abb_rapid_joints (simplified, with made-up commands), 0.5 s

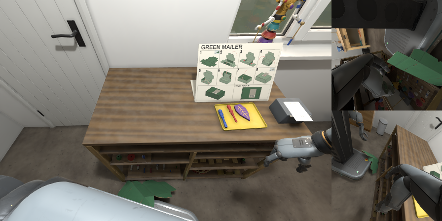R joints -8 62 3 127 85 -91 -49, 381 -331 889, -11 -24 -97, 13 96 -25, 53, tips 16 -1 124, 28 93 125, 6 44 75, -13 40 66. L joints -52 23 -31 68 -5 36 -81, 35 256 513, 72 26 -64, -11 96 26, 44, tips 17 -16 124, 26 -77 125, 6 -77 125, -15 -77 121. Torso joints 653. Base. Head 15 52. Camera 122 19 1401, 59 16 -79, 26 -97 0
T_ROB_R: MoveAbsJ [-8.1,62.5,3.5,127.2,85.3,-91.0,-48.7], v10, fine, tool0;
T_ROB_R: g_MoveTo 52.8;
T_ROB_R: Set_thumb [16.5,-0.7,123.6];
T_ROB_R: Set_index [27.8,93.2,124.8];
T_ROB_R: Set_middle [5.6,44.0,75.0];
T_ROB_R: Set_ring [-13.1,39.7,66.5];
T_ROB_L: MoveAbsJ [-52.4,22.7,-30.5,68.2,-4.7,35.7,-81.4], v10, fine, tool0;
T_ROB_L: g_MoveTo 44.4;
T_ROB_L: Set_thumb [17.0,-16.2,123.6];
T_ROB_L: Set_index [26.3,-76.8,124.6];
T_ROB_L: Set_middle [5.6,-77.3,124.8];
T_ROB_L: Set_ring [-15.3,-77.2,121.3];
Set_torso [653.1];
Set_base [0.0,0.0,0.0];
Set_head [15.0,52.0];

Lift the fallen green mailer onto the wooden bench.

T_ROB_R: g_MoveTo 53.0;
T_ROB_R: Set_thumb [16.1,-0.1,123.3];
T_ROB_R: Set_index [28.2,93.6,124.9];
T_ROB_R: Set_middle [5.6,44.0,75.1];
T_ROB_R: Set_ring [-13.3,40.2,66.7];
T_ROB_L: MoveAbsJ [-54.0,17.1,-28.0,63.5,-11.1,39.9,-102.3], v80, fine, tool0;
T_ROB_L: Set_thumb [16.9,-16.4,123.6];
T_ROB_L: Set_index [26.2,-76.5,124.8];
T_ROB_L: Set_ring [-15.7,-77.0,121.3];
Set_base [-0.1,0.0,0.0];
